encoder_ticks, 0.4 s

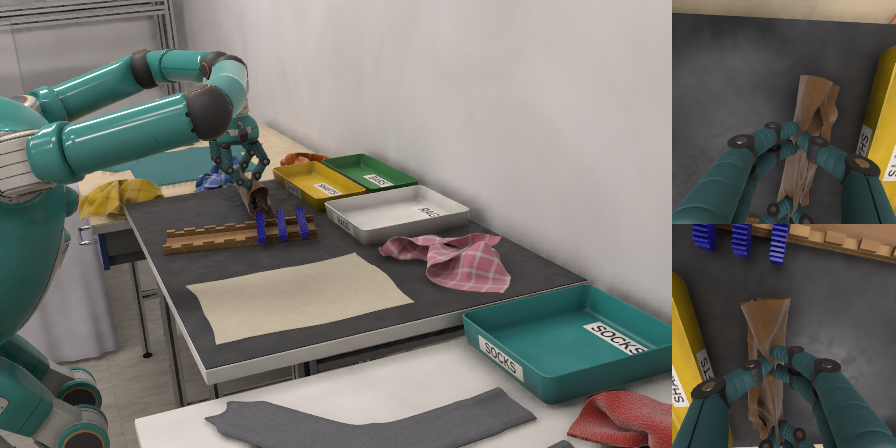R joints 125 52 -73 96 100 -95 -105, 517 -66 64, 1 -1 -100, -100 4 -1, 0, tips 0 -19 143, 12 -7 143, -12 -7 143. L joints 129 50 -79 94 103 -91 -108, 516 44 65, 0 0 -100, 100 -3 0, 0, tips 0 20 143, 12 8 143, -12 8 143. Torso joints 327. Base. Camera 115 -1749 498, 32 90 -30, 93 -36 -8
3465,2642,1215,3146,3189,970,850,0,0,-19,143,12,-7,143,-12,-7,143,3515,2612,1152,3119,3221,1009,815,0,0,20,143,12,8,143,-12,8,143,327,0,0,2048

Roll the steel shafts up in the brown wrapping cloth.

3465,2642,1215,3146,3189,969,851,0,0,-4,137,12,-16,137,-12,-17,137,3511,2609,1151,3113,3217,1011,806,0,0,11,140,12,12,140,-12,11,140,327,0,0,2048
